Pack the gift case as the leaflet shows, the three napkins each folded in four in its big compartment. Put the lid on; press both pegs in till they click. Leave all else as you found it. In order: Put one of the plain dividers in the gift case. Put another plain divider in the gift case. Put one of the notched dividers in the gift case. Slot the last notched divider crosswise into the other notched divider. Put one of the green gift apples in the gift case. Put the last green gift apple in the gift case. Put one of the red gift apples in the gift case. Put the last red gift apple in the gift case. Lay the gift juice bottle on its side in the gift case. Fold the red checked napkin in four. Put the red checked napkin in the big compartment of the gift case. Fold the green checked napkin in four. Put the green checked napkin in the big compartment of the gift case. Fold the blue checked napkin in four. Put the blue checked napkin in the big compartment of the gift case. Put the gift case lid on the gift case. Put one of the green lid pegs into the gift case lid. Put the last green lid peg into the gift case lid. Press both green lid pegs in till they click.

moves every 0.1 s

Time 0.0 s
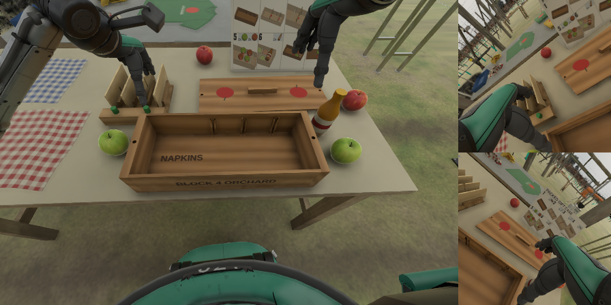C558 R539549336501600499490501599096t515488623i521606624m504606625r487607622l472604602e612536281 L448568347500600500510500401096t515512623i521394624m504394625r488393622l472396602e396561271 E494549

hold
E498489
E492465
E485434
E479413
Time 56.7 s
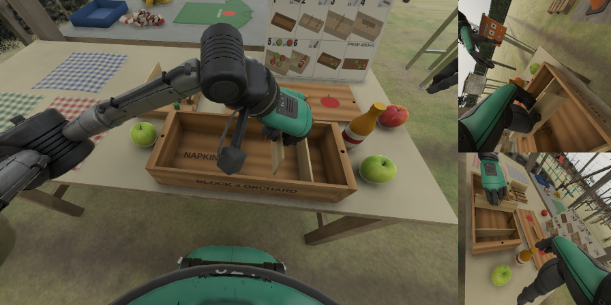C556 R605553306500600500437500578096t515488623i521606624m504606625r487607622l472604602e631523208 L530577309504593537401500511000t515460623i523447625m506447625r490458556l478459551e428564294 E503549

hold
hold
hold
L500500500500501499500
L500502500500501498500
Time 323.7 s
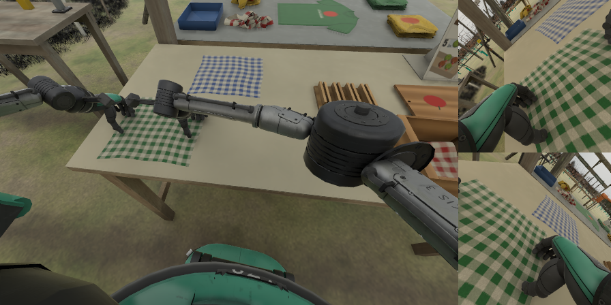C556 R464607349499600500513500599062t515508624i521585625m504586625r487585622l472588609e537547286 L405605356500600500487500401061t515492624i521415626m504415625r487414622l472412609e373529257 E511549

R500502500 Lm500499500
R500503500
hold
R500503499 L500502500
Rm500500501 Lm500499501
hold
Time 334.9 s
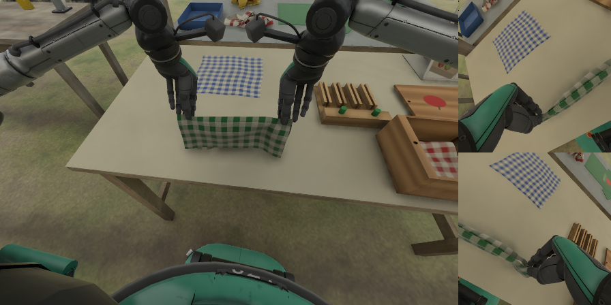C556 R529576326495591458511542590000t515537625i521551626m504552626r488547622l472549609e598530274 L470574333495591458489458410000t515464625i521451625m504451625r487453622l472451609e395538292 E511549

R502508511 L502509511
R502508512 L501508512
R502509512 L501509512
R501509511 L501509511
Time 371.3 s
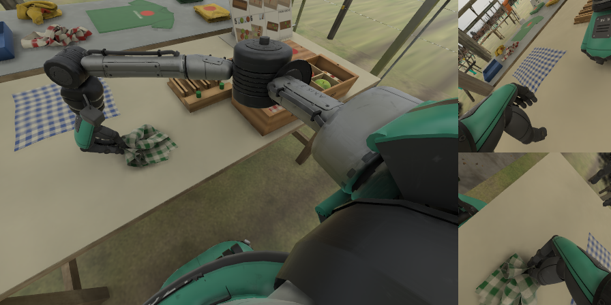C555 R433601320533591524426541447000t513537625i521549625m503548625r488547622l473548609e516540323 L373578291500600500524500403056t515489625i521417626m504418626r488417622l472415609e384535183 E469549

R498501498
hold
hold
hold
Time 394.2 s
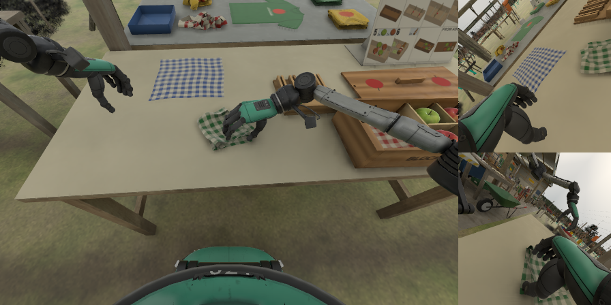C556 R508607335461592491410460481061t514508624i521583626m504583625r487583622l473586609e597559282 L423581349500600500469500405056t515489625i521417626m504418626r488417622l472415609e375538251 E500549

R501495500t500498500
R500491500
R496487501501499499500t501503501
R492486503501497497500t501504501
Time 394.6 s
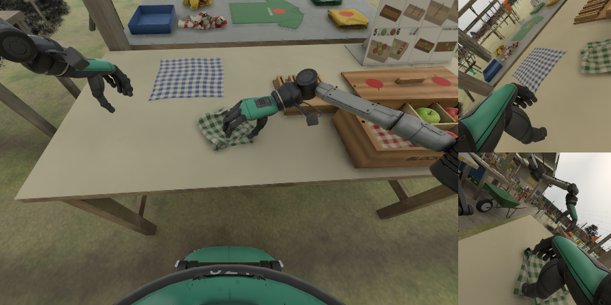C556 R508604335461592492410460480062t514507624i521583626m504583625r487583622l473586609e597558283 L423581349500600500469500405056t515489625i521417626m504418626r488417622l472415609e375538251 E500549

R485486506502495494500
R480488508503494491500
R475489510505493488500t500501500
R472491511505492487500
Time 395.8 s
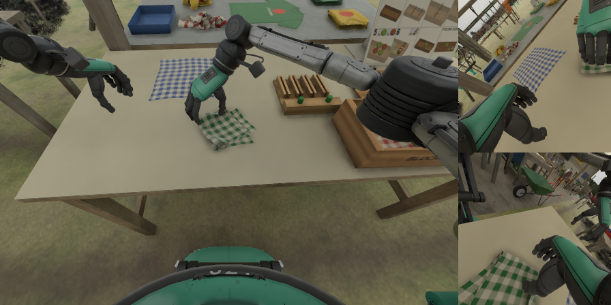C556 R485594346500600500411500455058t515510625i521583626m504583625r487583622l473586609e563542301 L423580350500600500468500405056t515489625i521417626m504418626r488417622l472415609e374537253 E500549

R500500500
hold
hold
R501500499500502500500t500501500i500499500m500499500l500499500
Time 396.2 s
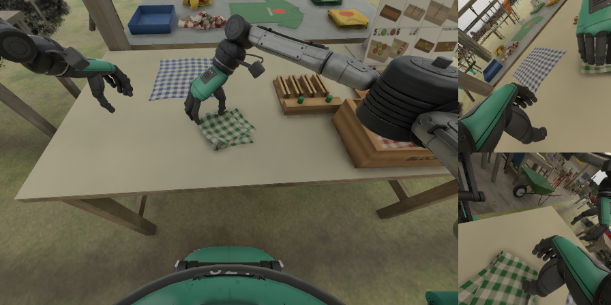C556 R485595345499600500411499454058t515510625i521583626m504583625r487583622l473586609e563543301 L423581349500600500469500405056t515489625i521417626m504418626r488417622l472415609e375538251 E500549

R502500499500505500500t501506500i500497500m500498500r500499500
R505500500500509500500t500502500i500499500m500499500
R507500500500512500500t500507499i500496499m500497499r500499500l500499500
R509500500500516500500t500499500i500500499m500499500
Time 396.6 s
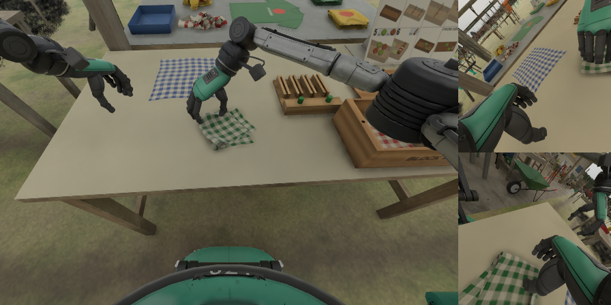C556 R487596345500600500407500464052t515515624i521581625m504581625r487583622l473584609e568543300 L423581349500600500469500405056t515489625i521417626m504418626r488417622l472415609e375538251 E500549

R510500499500518500500t500499500i500499500r500499500l500499500e527496494
R511500499500519500500t500497500i500501500e527494494
R511499500500519501500t500499500i500500501m500499500r500498500l500499500
R511500500500520501500
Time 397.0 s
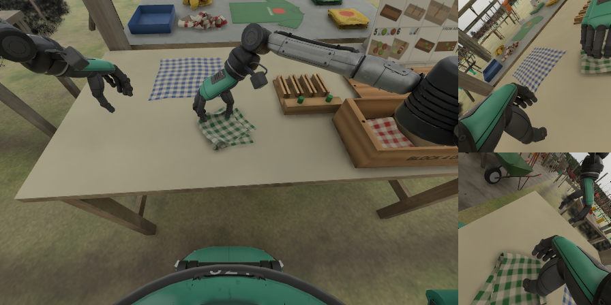C557 R491596345500600500401500489053t515513624i521580625m504581625r487581622l473583609e578541298 L423581348500600500469500405056t515489625i521417626m504418626r488417622l472415609e375538251 E500549

R510499500500520501500t500501500l500499500
R510500499500520500500i500499500m500499500
R510500499500519500500r500499500l500499500
R511500500500519500500t500505500i500497500m500498500
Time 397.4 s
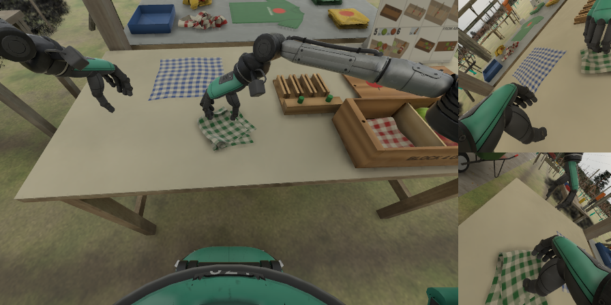C557 R495596345499600500401499516051t515514624i521580626m504580625r487580622l473582609e587539295 L423581348500600500469500405056t515489625i521417626m504418626r488417622l472415609e375538251 E500549

R511500500500519500500t500501500i500499500m500499500r500499500l500499500e515489493
R510500500500520500500i500499500e513487494
R510500499499520500500t500499500m500499500r500499500l500499500
R511500499499520500500
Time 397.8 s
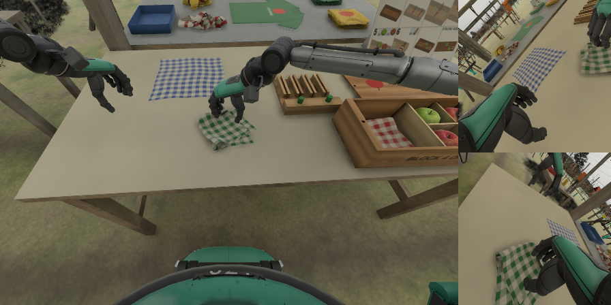C557 R499596345500600500409500542048t515515624i521578626m504579625r487579622l473581609e592535292 L423581348500600500469500405056t515489625i521417626m504418626r488417622l472415609e375539251 E500549

R511499500500520500500t500501500i500499500r500499500l500499500
R511500500500520500500
R510501499500519500500r500498500l500499500
R510500499500520500500t500501500i500499500m500499500
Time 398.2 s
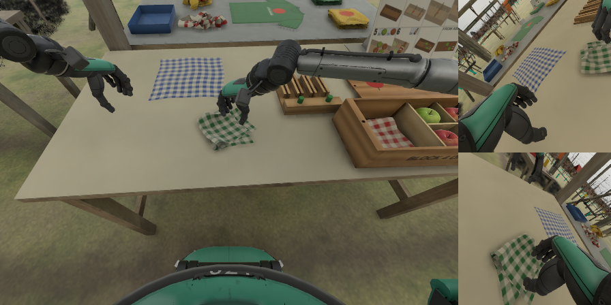C557 R504596345500600500424500565047t515516624i521578626m504578625r488578622l473580609e596534290 L423581348500600500469500405056t515489625i521417626m504418626r488417622l472415609e375538251 E500549

R510500499500520500500l500499500
R510500500500520500500e503497498
R510501500500519500500e503497498
R510501499500519500500
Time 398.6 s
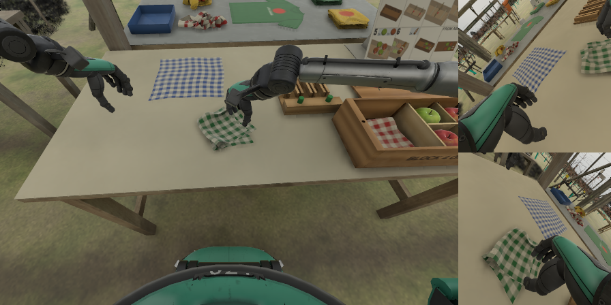C557 R508596344500600500445499583045t515517624i521577626m504577625r488577622l473579609e598533289 L423581348500600500469500405056t515489625i521417626m504418626r488417622l472415609e375538251 E500549

R510503499500520500500
R509504498500520499500
R509505499500520499500
R509505499499519499500
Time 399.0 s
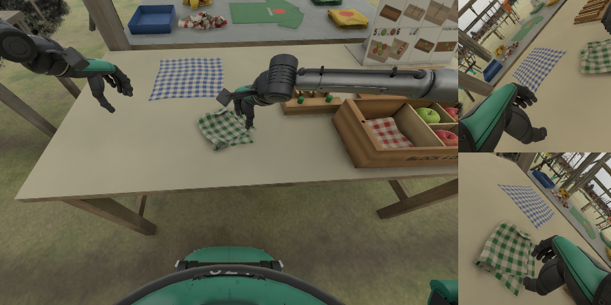C556 R512598344501600501469500595045t515517624i521577626m504577625r488577622l473579609e597535289 L423581349500600500469500405056t515489625i521417626m504418626r488417622l472415609e375538251 E500549

R509506499499520499500
R509506498500520498500e492501505
R509505498500519498500e491500506
R509505499500519499500e492501505
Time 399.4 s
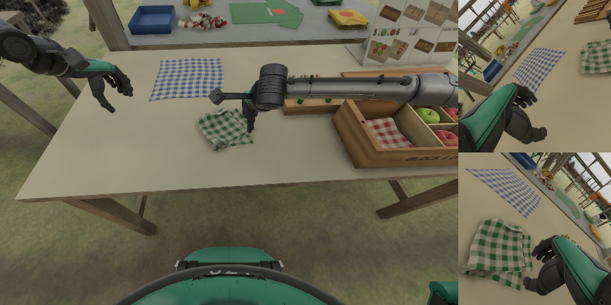C556 R515600344502600500496500600045t515517624i521577626m504577625r488577622l473579609e595536291 L423581349500600500469500405056t515489625i521417626m504418626r488417622l472415609e375539251 E500549

R509506499500520499500
R509505499500520499500
R509506499500519498500
R508507499500516499500
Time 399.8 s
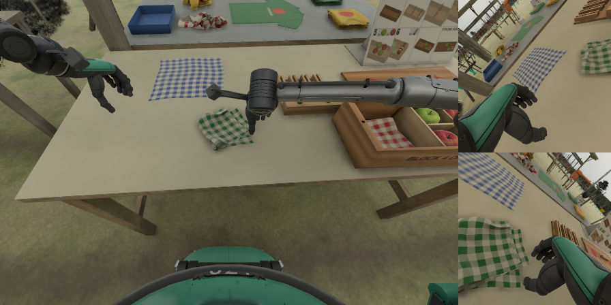C556 R519603343504600499524500597045t515517624i521577626m504577625r488577622l473579609e591538293 L423581349500600500469500405056t515489625i521417626m504418626r488417622l472415609e375538251 E500549

R506508499500514499500
R504510500500510499500
R502512499500506499500
R501512500
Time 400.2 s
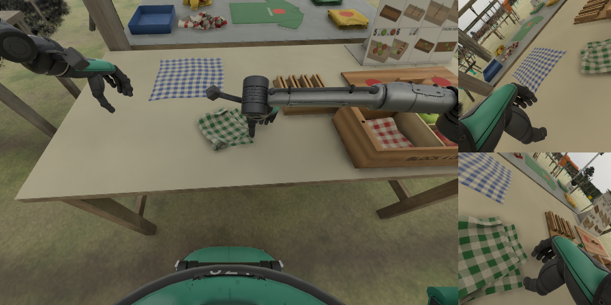C556 R521607343505600498538500593045t515517624i521577626m504577625r488577622l473579609e589540294 L423581349500600500469500405056t515489625i521417626m504418626r488417622l472415609e375538251 E500549

R501510500e498501501
R500508500
R500505499
hold
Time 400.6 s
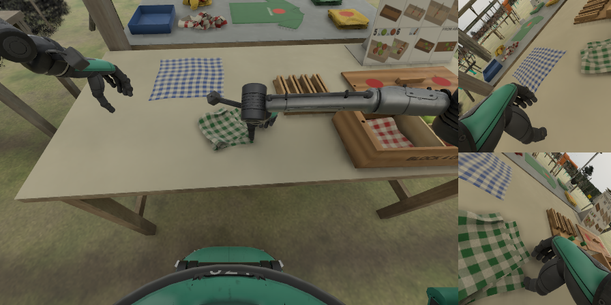C557 R521610343505600498538500592045t515517624i521577626m504577625r488577622l473579609e588541294 L423581349500600500469500405056t515489625i521417626m504418626r488417622l472415609e375538251 E500549

hold
hold
R499500500
hold
R497499500
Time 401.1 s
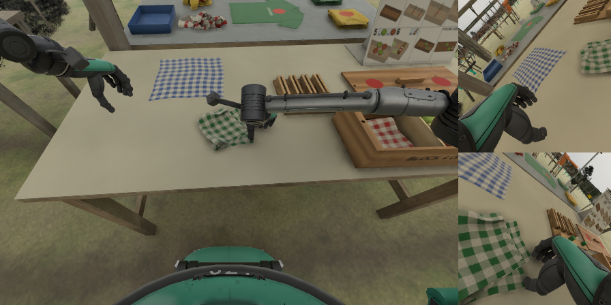C556 R521610343505600498538500592045t515517624i521577626m504577625r488577622l473579609e588541294 L423581349500600500469500405056t515489625i521417626m504418626r488417622l472415609e375538251 E500549

R496498500
R494499500
R494499500499500500500
R495500500
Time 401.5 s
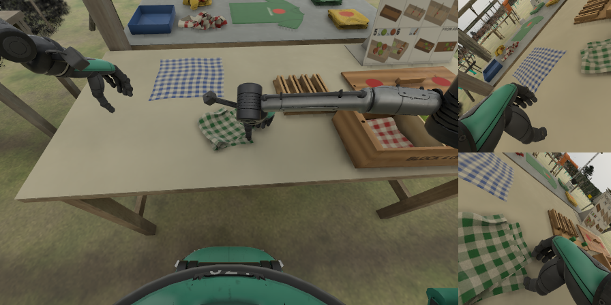C556 R519610343505600498538500592045t515517624i521577626m504577625r488577622l473579609e586541295 L423581349500600500469500405056t515489625i521417626m504418626r488417622l472415609e375538251 E500549

R496500499
R498501499
R499501500
R500501500
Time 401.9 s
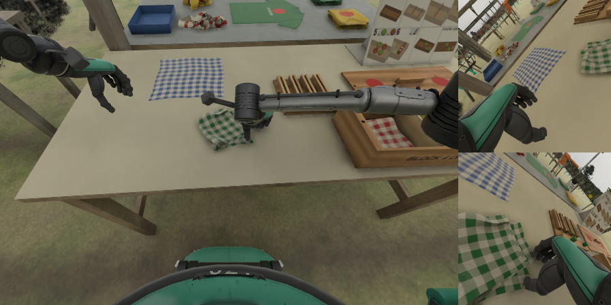C556 R518610343505600497538501592045t515517624i521577626m504577625r488577622l473579609e585542295 L423581349500600500469500405056t515489625i521417626m504418626r488417622l472415609e375538251 E500549

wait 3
R500500500
R500501500
R500502500
hold
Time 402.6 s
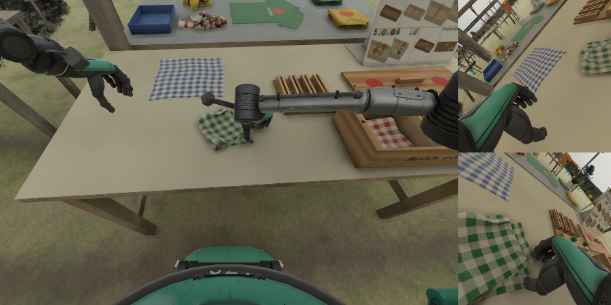C556 R518611343505600497538501592045t515517624i521577626m504577625r488577622l473579609e585542295 L423581349500600500469500405056t515489625i521417626m504418626r488417622l472415609e375538251 E500549

R501501500
R501501500
R500502499
R500502500
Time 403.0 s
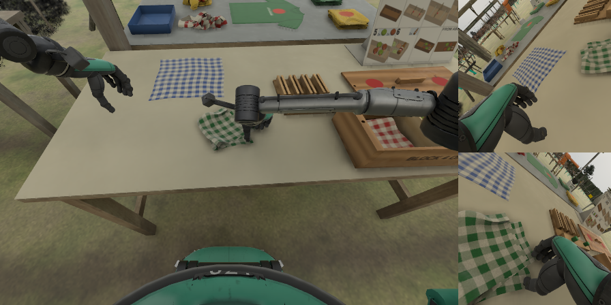C556 R518611343505600498538500592045t515517624i521577626m504577625r488577622l473579609e585542295 L423581349500600500469500405056t515489625i521417626m504418626r488417622l472415609e375538251 E500549

R500502500
hold
Ri500499500
hold
Rt500501500
R500502499i501499499
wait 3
R501502500t501500500i499501501
hold
Rt501503500i500498500m500497500r500496500l500498500
Rt500508500i500493500m500491500r500491500l500492500
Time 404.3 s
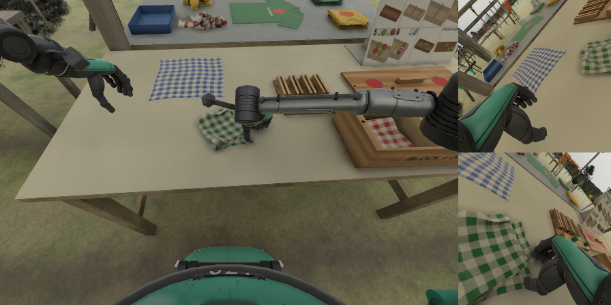C556 R518610343505600498539501592042t515518624i521575625m504575625r488575622l473578609e584541295 L423580350500600500468500405056t515489625i521417626m504418626r488417622l472415609e374537253 E500549

Rt500512500i500488500m500488500r500487500l500488500
Rt500511500i500488500m500488500r500487499l500488500
Rt500511500i500488500m500489500r500494499l500489500
Rt500506500i500494500m500494500r500495500l500495500
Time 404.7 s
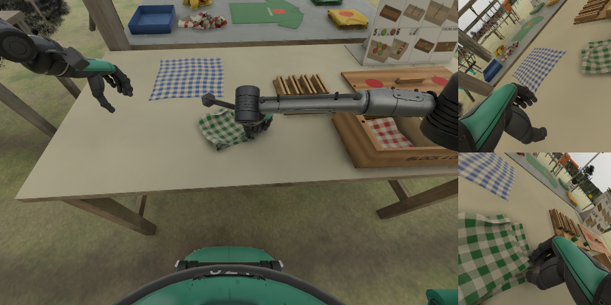C556 R518611343505600498538500592015t515531625i521562626m504560626r488561621l472563609e585542295 L423581349500600500469500405056t515489625i521417626m504418626r488417622l472415609e375538251 E500549

Ri500495500m500497500l500496500
Rr500496500l500497500
R500502499t501507498i500494498m500497499r500493500l500493500
Rt502514496i499491497m500495498
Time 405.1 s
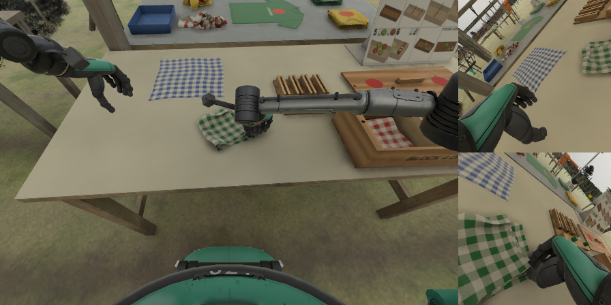C556 R518611343505600498538500592006t515536624i521557625m504557625r487555622l472557609e585542295 L423581349500600500469500405056t515489625i521417626m504418626r488417622l472415609e375538251 E500549

Rt502516495i499490497m500494498l500496500
R500501500r500498500
Rt501508497i500494498r500498500l500498500
R500502500t500505498i500495499r500498500
Rt500503499i500497499m500499500
Rt500501500i500498500l500499500
Rt500500501i500499500m500500501r500499500
hold
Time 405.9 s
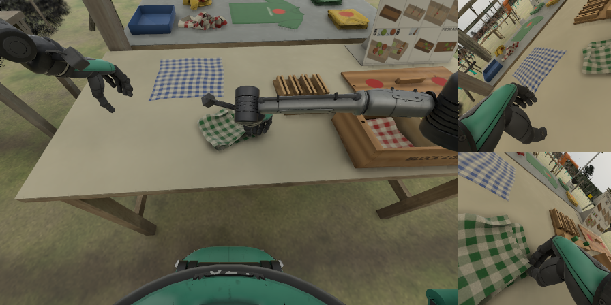C556 R518612343505600498538500592000t515539624i521554625m504553625r487550622l472552609e585543295 L423581349500600500469500405056t515489625i521417626m504418626r488417622l472415609e375538251 E500549

Rt500501500r500499500l501499500
R500500500t500500499
R500501500t500498500i500501500m500502500r500503500l500503500
R500502500t500496500i500504500m500505500r500508500l500506500
Rt500496501i500505501m500506500r500509500l500507500
